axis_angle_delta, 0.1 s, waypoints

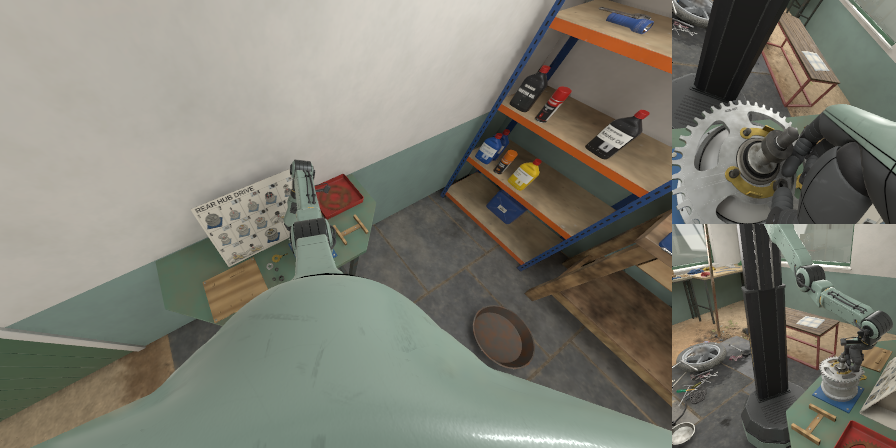R 607 106 143, 8 -3 -100, -92 38 -9, 5, tips 22 39 129, 24 73 131, 8 52 89, -13 48 79. Base. Head -3 58. Camera 99 -4 992, 53 -3 -85, -5 -100 0

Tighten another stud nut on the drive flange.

position: 0.0 0.0 0.0; rotation: -0.39 0.07 -0.92 0.2; gripper: 0.0; thumb: 0.0 0.5 0.0; index: 0.0 -0.5 0.0; middle: 0.0 0.0 -0.1; ring: 0.0 0.0 0.0
base: 0.0 0.0 0.1
head: 0.3 -0.1
